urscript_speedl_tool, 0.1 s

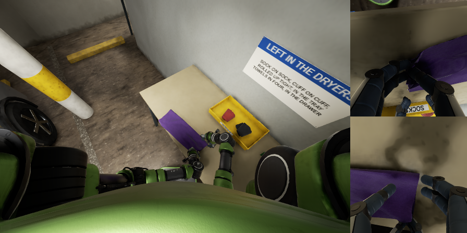R 236 943 263, -5 100 3, 77 6 -64, 42, tips 0 -31 146, 12 29 147, -12 28 146. L 154 963 188, 30 90 30, -44 -15 89, 0, tips 0 6 146, 12 -6 147, -12 -6 147. Base. Head 0 63. Camera 1814, 0 89 45, 100 0 0

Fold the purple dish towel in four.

speedl(in_tool([0.000, 0.000, 0.000, -0.01, -0.02, 0.00]), a=5) # right
rq_move(170) # right
set_thumb([0.000, 0.000, 0.000]) # right
set_index([0.000, 0.000, 0.000]) # right
set_middle([0.000, 0.000, 0.000]) # right
speedl(in_tool([0.000, 0.000, 0.000, 0.00, 0.00, 0.00]), a=5) # left
rq_move(255) # left
set_thumb([0.000, 0.000, 0.000]) # left
set_index([0.000, 0.000, 0.000]) # left
set_middle([0.000, 0.000, 0.000]) # left
set_base([0.000, 0.000, 0.00])
set_head([0.00, 0.00])
